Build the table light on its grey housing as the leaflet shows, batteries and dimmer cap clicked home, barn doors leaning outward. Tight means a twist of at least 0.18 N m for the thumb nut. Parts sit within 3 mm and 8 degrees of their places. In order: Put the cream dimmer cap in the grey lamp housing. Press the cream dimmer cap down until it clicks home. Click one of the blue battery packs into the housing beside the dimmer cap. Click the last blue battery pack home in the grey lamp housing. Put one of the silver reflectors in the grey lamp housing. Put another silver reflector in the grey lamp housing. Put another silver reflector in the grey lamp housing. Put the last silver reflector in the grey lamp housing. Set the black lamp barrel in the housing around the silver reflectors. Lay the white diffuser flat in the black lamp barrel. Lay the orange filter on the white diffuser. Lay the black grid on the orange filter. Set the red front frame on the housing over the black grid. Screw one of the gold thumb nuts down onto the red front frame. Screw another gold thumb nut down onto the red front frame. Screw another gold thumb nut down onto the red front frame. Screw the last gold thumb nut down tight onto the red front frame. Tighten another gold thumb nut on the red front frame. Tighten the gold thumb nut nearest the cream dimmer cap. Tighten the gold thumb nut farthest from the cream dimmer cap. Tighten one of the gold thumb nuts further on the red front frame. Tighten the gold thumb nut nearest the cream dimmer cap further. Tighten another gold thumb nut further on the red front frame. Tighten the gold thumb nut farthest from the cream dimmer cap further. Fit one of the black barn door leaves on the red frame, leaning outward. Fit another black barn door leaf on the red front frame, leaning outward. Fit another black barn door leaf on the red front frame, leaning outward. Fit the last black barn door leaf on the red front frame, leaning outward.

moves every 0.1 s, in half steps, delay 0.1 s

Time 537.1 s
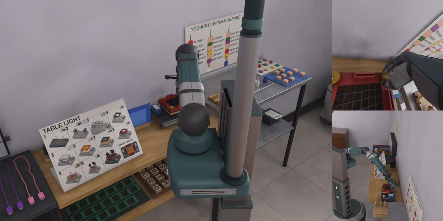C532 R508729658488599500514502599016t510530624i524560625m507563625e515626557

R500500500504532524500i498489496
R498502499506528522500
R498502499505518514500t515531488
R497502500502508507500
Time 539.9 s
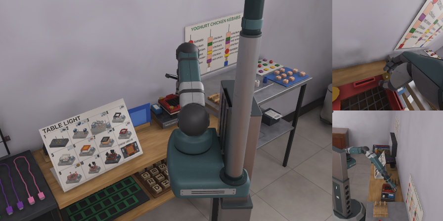C532 R508729658477597507529500596031t516524625i524570625m506570625e516625556

R497500500497450462500
R496498499498446460500
R496498499499446462500m501500501
R496500499500452464500
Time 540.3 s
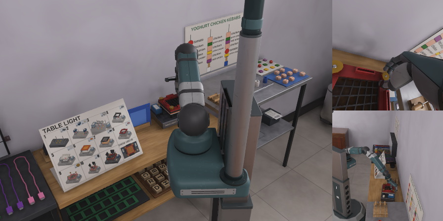C532 R508728658504600502492498600030t515524625i524570625m506569625e515626556

R497500498500464474500
R498500499499478484500
R498498499499488492500
hold
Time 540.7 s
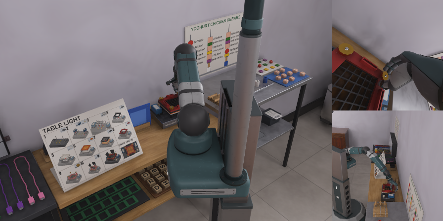C532 R509729658520598504470502595031t515524625i524570625m507569626e514626557

hold
R500500500
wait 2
Rt500505500i500495500m500494500
R503500500
Rt500505500i500495500m500494499
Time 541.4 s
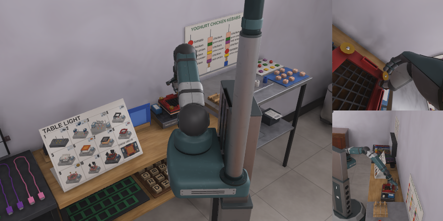C532 R508728658520598504469503595025t516526625i524567625m507566626e513626557

Rt500505500i500495500m500494499
R500500500499510507500t499502500i500499500m500499500
R502500501497520513500t500511497i499495499m499494498
R503500500495524516500t502522492i498490497m499489495
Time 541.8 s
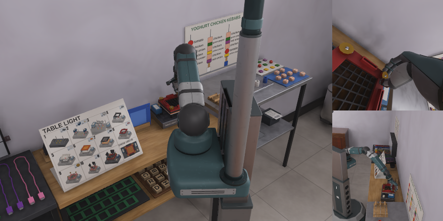C532 R509728658519598504471502596020t515529625i524564626m507564626e514626557

R503500500496524518500t504530487i498486494m499484492
R502498501498524516500m499485493
R502498501499524517500t505529488i497485495m499484493
R502498501499524517500t506529488
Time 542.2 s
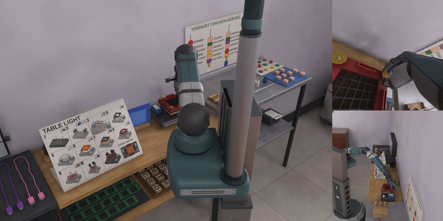C532 R509729658506600498490502599015t513532624i525562624m506562625e515627557

R504498501499526517500t508529488
R504498501499524517500
R503498500502524517500
R503498500502524517500
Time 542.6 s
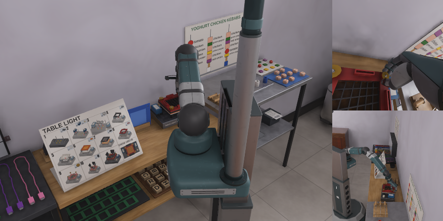C532 R509729658493600498508502600015t510531624i524562625m507562625e515626557

R503498500502524517500t512530488
R503500500504524518500
R501500498503522515500
R501500498503514510500t514530487
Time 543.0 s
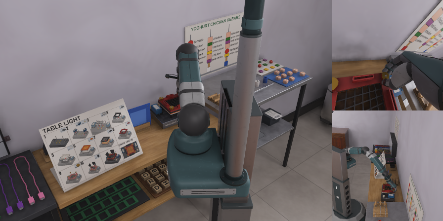C532 R509728658481598503525502597015t509532623i523561625m507562625e516625556

hold
R498500499500502503500t515530487i498486494
hold
hold
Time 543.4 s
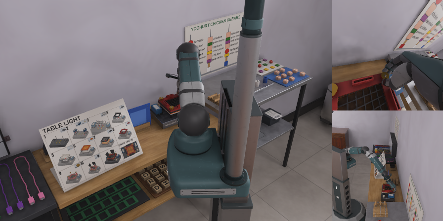C532 R509728658478597505529502596015t510532623i524561625m507562625e516625556

R497500500500500500500t515530487i497485494
R498500499
hold
Rt516530487
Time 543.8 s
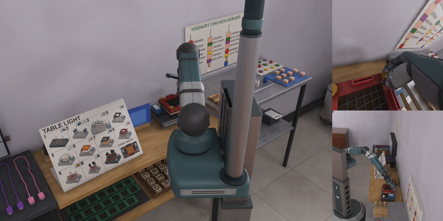C532 R509728658478597505529502596015t511532624i524562625m507562625e516625556

R497500500
Rt510520493i498489496m499490496
Rt502505499i499497499m500498499
Rt499499500i500501500m500502500
